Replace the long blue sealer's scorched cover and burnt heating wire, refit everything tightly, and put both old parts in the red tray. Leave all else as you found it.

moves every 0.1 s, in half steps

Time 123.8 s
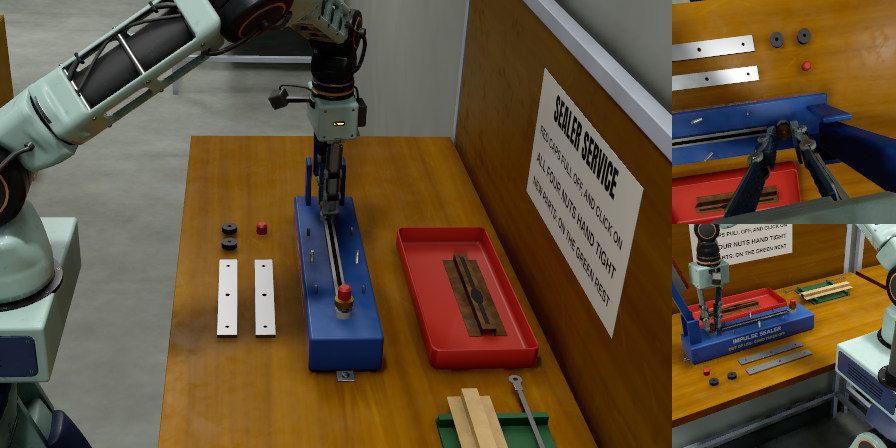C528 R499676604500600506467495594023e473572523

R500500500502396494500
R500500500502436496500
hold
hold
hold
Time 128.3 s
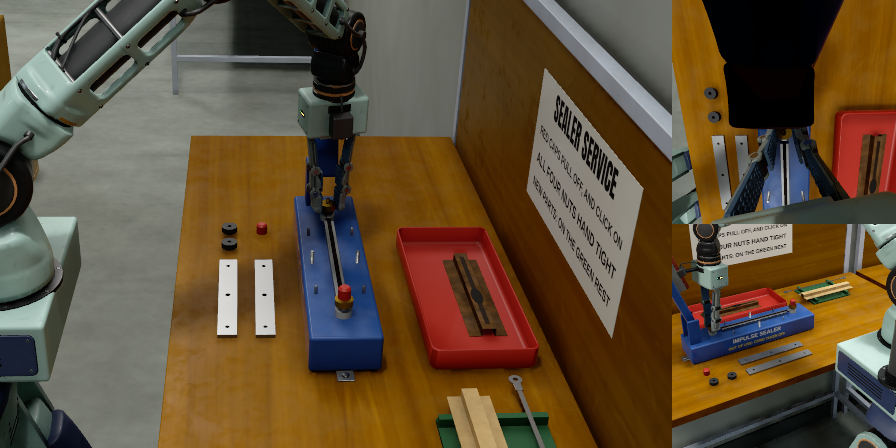C528 R499676603499600506591499542024e464563531

R500498500502390492500
R500500500502388492500e526520470
R500500500502388492500
R500500500502390492500
R500500500504388492500
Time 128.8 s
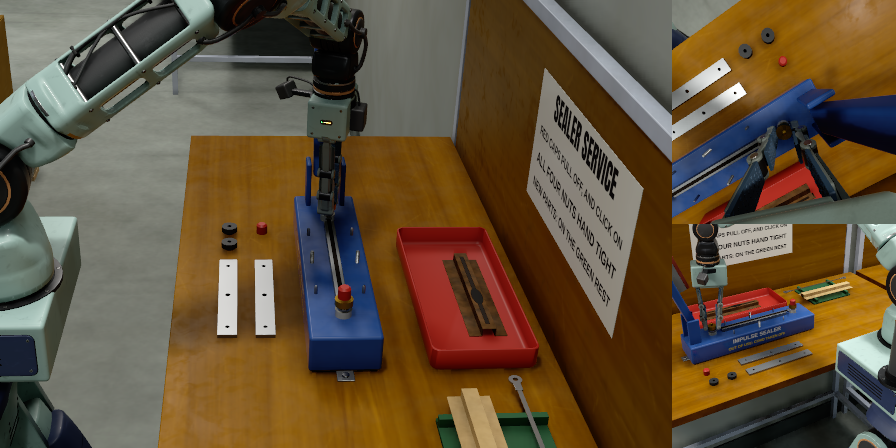C528 R499676604499600505509495600024e471569525

R500500500504388492500
R500500500504388494500
R500500500504396496500
R500500500502436498500
R500500500502478498500
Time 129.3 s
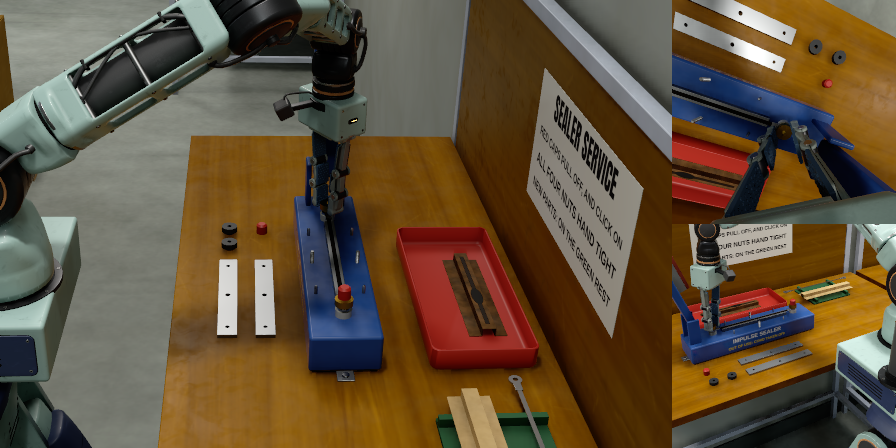C528 R499676604499600506433495574024e476575520

hold
hold
R500500500500520502510
R500498500502542504509e496494500
R500498500502572506500
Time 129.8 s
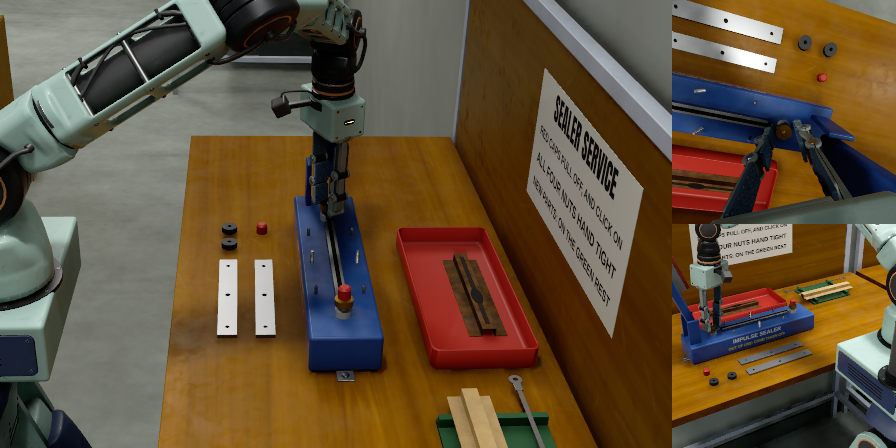C528 R499675603499600507451494587033e475574520

R500500500500598506500
R500500500498606506500
R500500500500610506500
R500500500500610506500
R500500500500610508500e481482519
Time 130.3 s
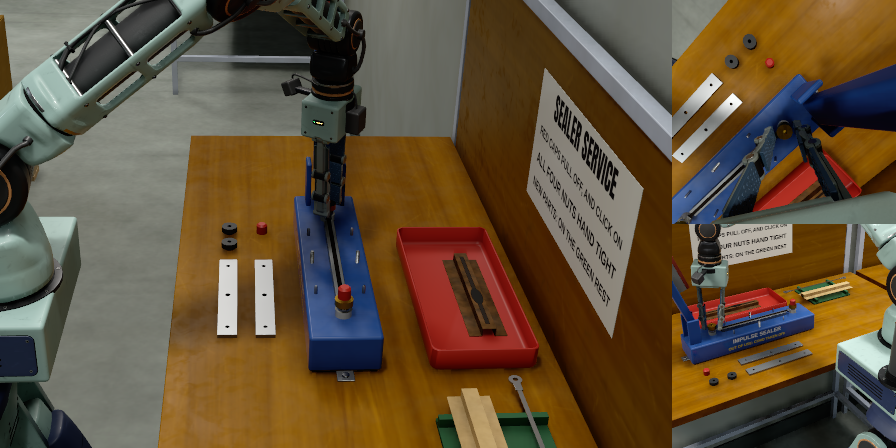C528 R499676603500600507549494587033e469567526

R500498500500612508500
R500500498498610508500
R500500502498612506500
R500500502500612506500
R500498500500610506500
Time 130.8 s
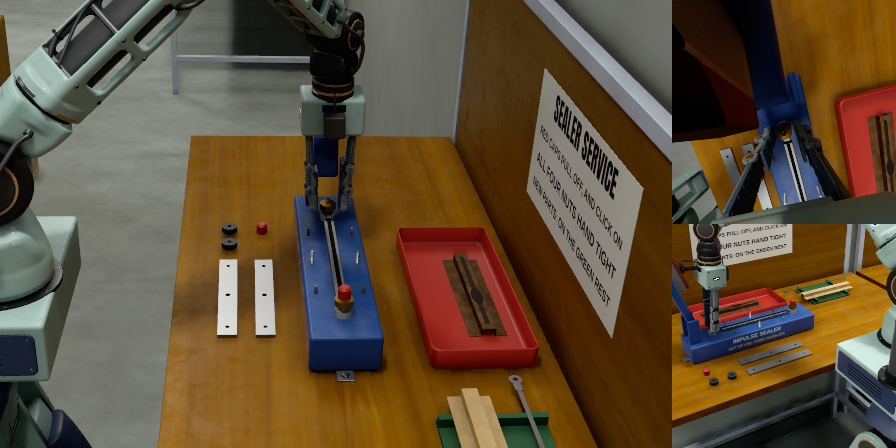C528 R499676603500600507600500500033e462562532

R500500498500610508500
R500500500500610508500
R500500500500612508500
R500500500500610506500
R500500500498610506500
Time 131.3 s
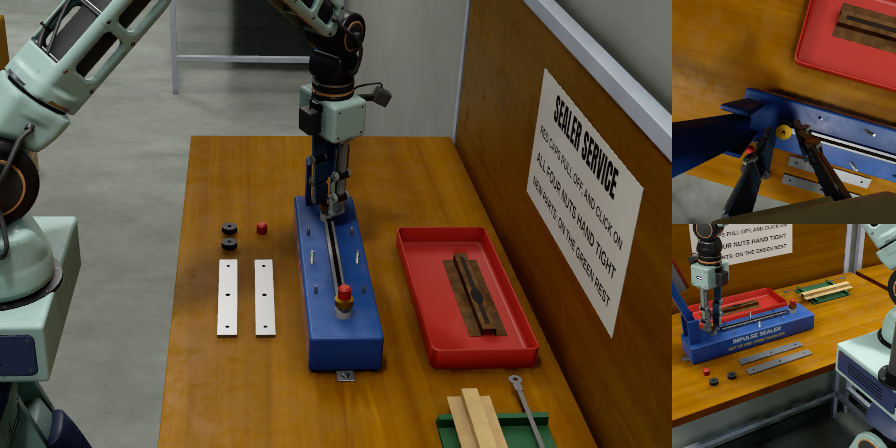C528 R499676603500600507550506414033e455559539

R500500500500610508500
R500500500500610508500e483496517
R500500500500610508500
R500500502500602506500
R500500500500566504500
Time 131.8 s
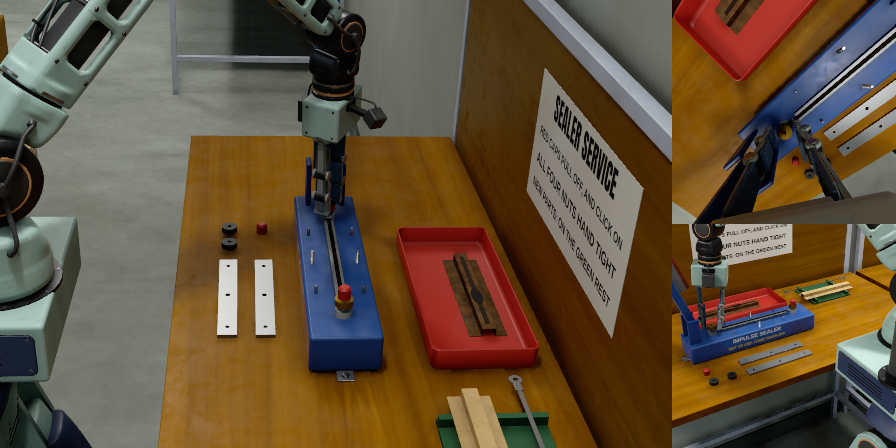C528 R499676603500600507456506410033e450557544

hold
hold
hold
R498500500500482498467
R500502500500458498500
